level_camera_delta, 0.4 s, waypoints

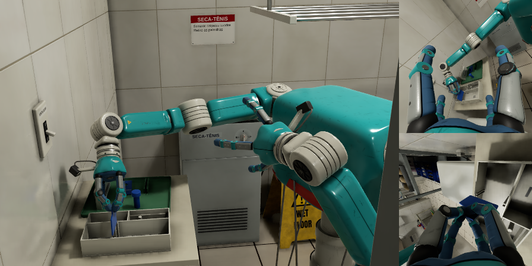R -228 519 902, 13 75 -65, 64 43 63, 0, tips 0 -6 121, 8 0 118, 0 7 122, -6 0 121. L 98 303 811, -41 14 90, 91 -3 42, 126, tips 0 73 123, 73 0 123, 0 -73 123, -73 0 123. Base. Camera 638, -1 34 94, 100 2 0

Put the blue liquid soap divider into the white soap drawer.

R492501527500506499500t498532470i466500465m499460431r540500441 L507500493500498500500 B500496535
